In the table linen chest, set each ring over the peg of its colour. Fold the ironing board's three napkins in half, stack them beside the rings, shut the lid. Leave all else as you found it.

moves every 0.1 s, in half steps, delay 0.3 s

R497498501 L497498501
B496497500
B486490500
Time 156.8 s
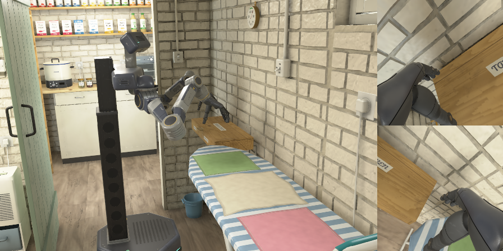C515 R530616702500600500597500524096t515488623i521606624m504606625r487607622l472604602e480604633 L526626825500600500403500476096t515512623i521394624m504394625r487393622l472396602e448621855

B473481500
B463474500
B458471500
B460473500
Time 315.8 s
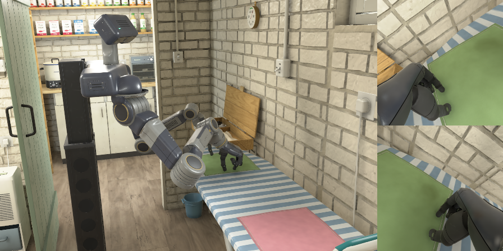C515 R542644611498599514598498522020t515516624i516558626m506543574r490540566l478539560e496611523 L531644660505599487403502478018t515484624i516444626m506457575r490460566l479461560e440636682

Ri501493498 Lt501493500m500500499
Rt500508499i500495498m500500499 Lt501485498i501508497m500500497r500500498l500499498
Rt501516498i502490496m500500497r500500497l501500498 Lt500491500i500498501m500500499r501500500l500499500
Rt502523496i503486494l501500497 Lt500493499i500501500
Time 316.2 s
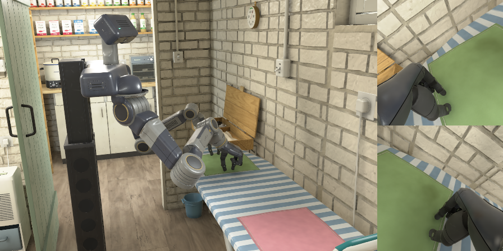C515 R542644611498599514598498522016t515516624i517550625m506543574r490540566l478539560e496611523 L531644660505599487403502478013t515484624i518454624m506457575r490460566l479461560e440636682

Rt501521496i502489495m500500497r500500497 Lt500490498i501505497m500500499r500500498l500500499
Rt501515496m500500497r500500497l501500497 Lt499493500i499497501m500500501r499500500l500501500
Rt501515496m500500497r500500497
R500504500t499503501i498510504m500500504r500500504l500500503 Lt500495501
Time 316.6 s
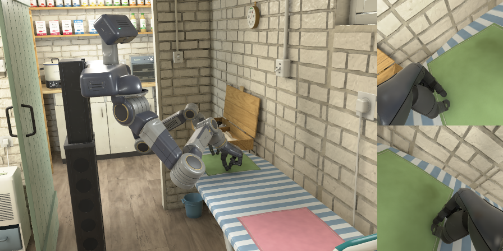C515 R542645611498599514598498522000t516528623i519537620m506544572r490540564l479539558e496611523 L530644660505599487403502478004t515476624i518457623m506457573r491460566l479460559e439636682

Rt500505501 Lt500493500r500500501
Rt500506501 Lt500492500
Rt500508500 Lt500494499i500499501
Rt500507498i500498499r500500499 Lt500488497i501506498m500500498r500500498l500499499
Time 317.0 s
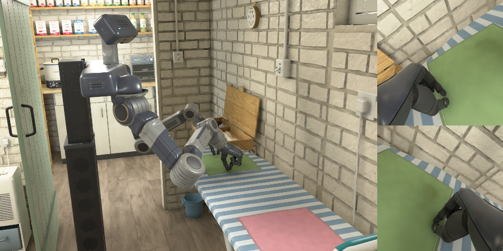C515 R542645611499599514598498522000t515530624i518542623m506543572r490540564l479539558e496611523 L530644660505599487403502478001t515471625i517453624m506457574r490460566l479461559e439636682

Rt501513496i502490496m500500497r500500497l500500498 L502506501t501481494i503514494m500500497r500500497l501500497
Rt501518493i503485493l500500497 Lt501480493i503516492m500500497r500500497l501499497
Rt501517494m500500497r500500497l501500497 Li503514493m500500497r500500497
R501502498t501518494i502486493m500500497r500500497l501500497 Lm500500497r500500497l501499498
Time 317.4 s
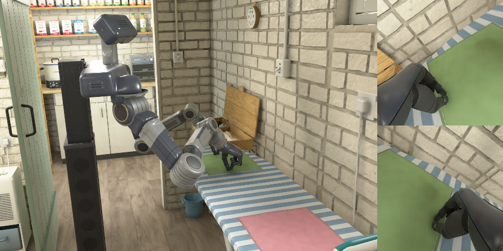C515 R542644611498599514598498522000t516533625i518546624m506544574r490540566l479539560e496611523 L530644660505599487403502478000t516466624i518455624m506456573r490460565l478461559e439636682

Rm500500497r500500497 Lm500500497r500500497l500500498
R502504501m500500497r500500497l500500498 Lm500500497r500500497l500500498
R500504500m500500497r500500497l500500498 Lt502481494m500500497r500499497l500500498
Rm500500497l500500498 Lm500500497r500499497l500499498
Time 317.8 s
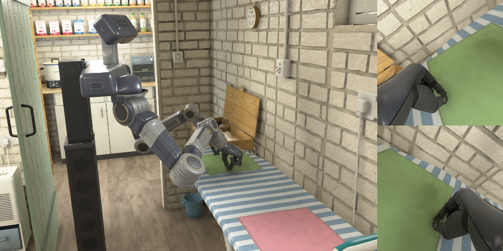C515 R542645611498599514598498522000t515535624i518544623m506544570r491540562l479539556e496611523 L530644660505599487403502478000t515465624i518456623m506456569r490460561l479460555e439636682

Rm500500497r499501498l500501498 Lm500500497l500499498
Rm500500497r499501498l500501498 Lm500499498r500499498l500499498
Rm500501498 Li503515493m500499498r500499499
R500502500m500501498r500501499l500501499 L499502502t502481493r500499499l500499499
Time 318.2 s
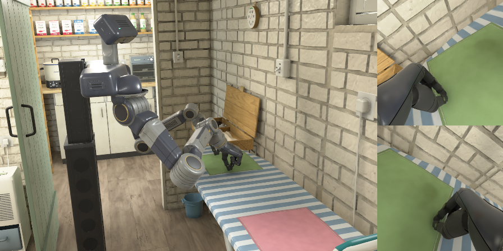C515 R542645611499599514598498522000t515535624i518544623m506544566r491540559l479540553e496611523 L530644660505599487403502478000t515464624i518455623m506456565r490459558l478459553e439636682

R500494500l500501499 L499494502r500498499
R502482501r500502499 L500484500
R502476501496500500500 L503476499504500500500
R503476502492500497500 L504476500506500501500
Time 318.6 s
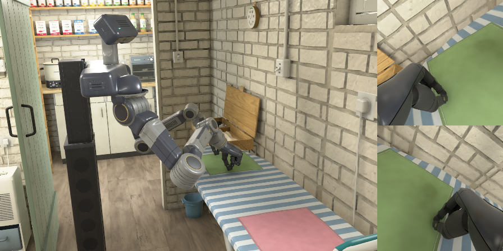C515 R542644611499599514598498522000t515535624i518544623m506545563r490541557l478541551e496611523 L530644660505599487403502478000t515464624i518455624m506455563r490458556l478458551e439636682

R510478506490500496500 L511480502508500503500r499500500
R514482508491500499500t502514496i501492497m500501499r500501499l500501499 L515484502509500501500t502485495i502508496m500499499r499499499l500500499
R510488506t501504499i500502500m500501498r500501498 L510490504506500501500t501494498i500499500m500499498r499499498l500499499
R502496501498500499500t501502499i500503501m500500501r500500501l500500501 Lt500496498i499498500m500500501r500500501l501500501
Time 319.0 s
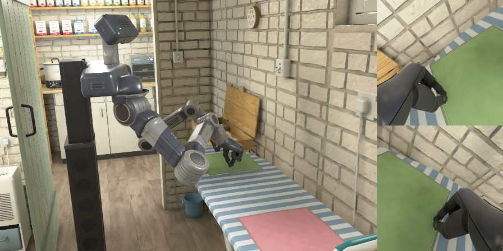C515 R543640611500599510598498522000t514535624i518544623m506545563r490543556l478541551e499608524 L532640661504599490403502478000t514464624i518455623m506455563r490457556l478458551e443634684

R497498501m500499503r500499503l501499503 Lt500497499i498499500m500501503r500501503l501501503
Rm500499505r500499504l501498503 Lm500501505r500502504l501502503
Rt500505499i500496499m500499504r500499503l501499503 Lr500501503l501501503
Rt501511497i501490496 Lm500500503r500501502l501501502
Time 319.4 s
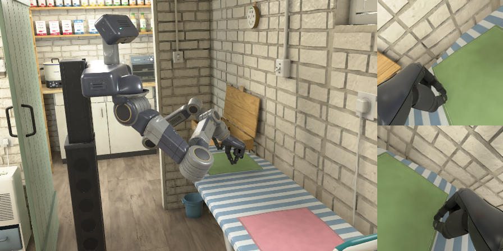C515 R545638612500600507598498522000t515536624i518548625m506545562r490543556l478542551e503606527 L534638661503600494403501478000t514463624i518451625m506455562r490457556l478458551e448632686

R498500499t500500501i499503501m500499508r500498507l500498506
R498502499t500501501i499505501
Rt500503500l500499504 L498498499
Rt501504500 Li501502499
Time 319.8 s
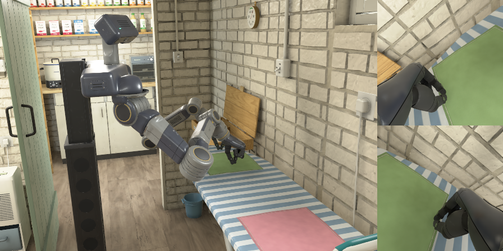C515 R545638612500600507598498522000t514537624i518546624m506544567r490542560l479541554e503606527 L534638661503600494403501478000t514462624i517450625m506456567r490458560l479460554e448632686

Rt501505500
Li500502499m500501500r500500501
Rt501502499i500501500 Li500501500
Ri500501500 Lt500504501i499493502m500501505
Rt501503499i500499500 Lt500520503i500481504m499499524r500500501l500500501
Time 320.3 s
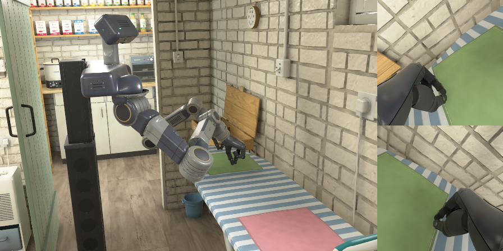C515 R545638612500600507598498522000t514537625i517549625m506543574r490540566l478539559e503606527 L534638661503600494403501478000t514462624i518451625m506456568r490459560l479460554e448632686

Rt502514495i502491496m500500498r500500498l501501498 Lt500534503i502456502m499471551r500500502l500500502
Rt502515495i502489496m500500497r500500497 Lt501544498i504456499m500446550l500501503
Rt502518493i502485493m500500497r500500497l501500497 Li505470497m501447530r500500502l500501504
Rt502516494i501485493m500500497r500500497l500500498 Lt501518496i504485496m501468507r500500502
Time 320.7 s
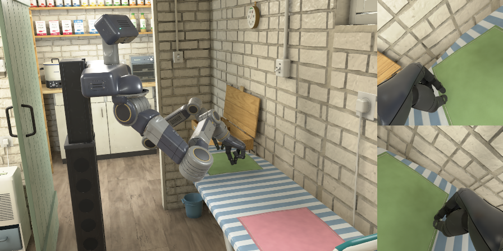C515 R545638612500600507598498522000t514537625i517549625m506543574r490540566l478539559e503606527 L534638661503600494403501478002t514468625i517443627m506458576r490458561l479460555e448632686

Ri502486493m500500497r500500497l500500498 Li503492498m501483500r500500502
Rt504514493m500500497r500500497l500500498
Rt504514494i503490496m500500497l500500498 Lr500501501
Rt503511495i503492496m500500499r500500498 Lm500498500r500501501
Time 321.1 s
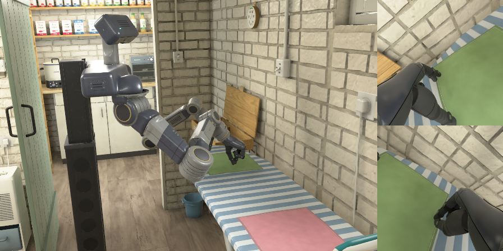C515 R545638612500600507598498522000t513541624i518549625m506543571r490540562l479539556e503606527 L534638661503600494403501478094t515510624i522399626m506404626r490459564l478461559e448632686

Rt502495501i501511503m499498512r500500499
Rt499471504i500534504m498509537r500500502l501500501
Rt497450501i503549501m499545555l500500503 Lr500500501
Rt501451497i505545496m500561543r499501505l500500504
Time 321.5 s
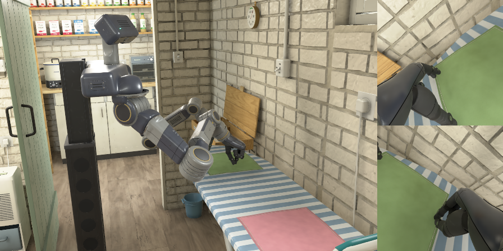C515 R545638612500600507598498522000t513541623i518549625m506543567r490540560l479540554e503606527 L534638661503600494403501478096t515512623i524394624m506394626r490459565l478461560e448632686

Rm502551519r500500504l500499504
Rt503488497i502511496r500501503
Ri501505498m501509499r500500502l500500502
hold
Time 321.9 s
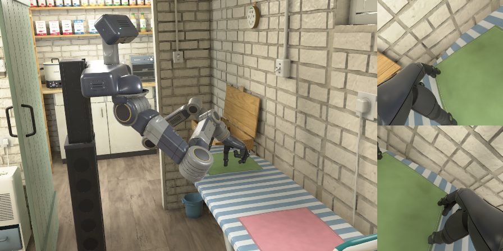C515 R545638612500600507598498522075t512498625i522596627m504580624r490540562l479540556e503606527 L534638661503600494403501478096t515512623i524394624m506394626r490460566l478461560e448632686

Rt500501501
Rm500501500
Rt500504501i500501500m500499500 Lt500499501i500502501m500501500
R500502500t500513502i500493500m500491500 L500504500t500491501i500512501m500509499
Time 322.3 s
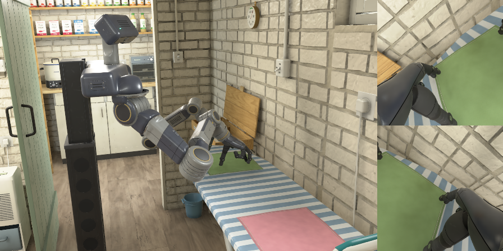C515 R545638612500600507598498522096t515486622i524603625m506605625r490540566l478539560e503606527 L534638661503600494403501478096t515512623i524394624m506394626r490459566l478461560e448632686

R501510503499500502500t500514502i500489500m500488500 L502512501t500489501i500515501m500512499
R501516503t500513501i500489500m500488500 L502516501t500486501i500512500m500512500
R499518502i500490499m500488500 L500518500t499487500i500510499m500513500
R498518499i500496500m500489500e497502498 L497518501499500502500t499489500i500505500m500511500
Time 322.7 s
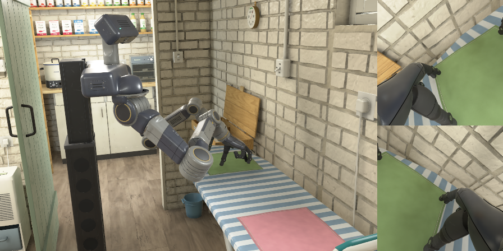C515 R545639612500600507598498522096t515490623i524601626m506603625r490540566l478539560e502606527 L534638661503600494403501478096t515510624i524398625m506397625r490459566l478461560e448632686

R498516499i500495500m500495500 L497516501t500494500i500505500m500505500
R498510499t500502498i500496500m500497500 L497512501
Rt500497500i500499500 Lt501494500i500505500m500502500r500500499l501500499
R497500501t500504500i500496500m500495499r500500499l501500499 Lt500501500i500501500m500501500r500501500l501500500
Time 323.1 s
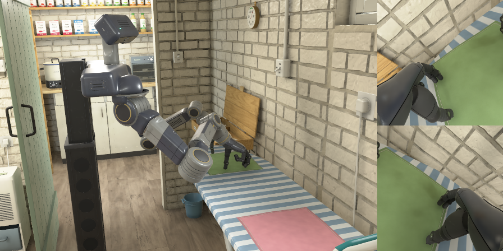C515 R546643612499600507598499522067t515505626i524587625m506587625r490540566l478539560e502607527 L534642661502600494403501478064t515493624i524414625m506413625r490459566l478461560e446633685

Ri500499500m500499500r500500501l501500500 Lt500494500i500503500m500504500r500500499l501500499
Rt500503499 Lt500502500i500499500m500501500r500500501l500500501
Rt500504500r500500501 Lt500501500m500501500
Rt500505500i500496500m500497500r500500499l500500499
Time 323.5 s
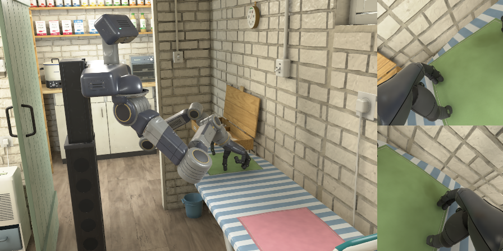C515 R546644612499600507598499522065t515504625i524585625m506583625r490540566l479539560e501608527 L534644661502600493403501478057t515488625i524418625m506415625r490460566l479461559e445633685

R498498499t500502500i499500500m500501500r500500499l499500500
Ri500501500l500499500 Lr500500499
Rl500500501
R497498501l501500500
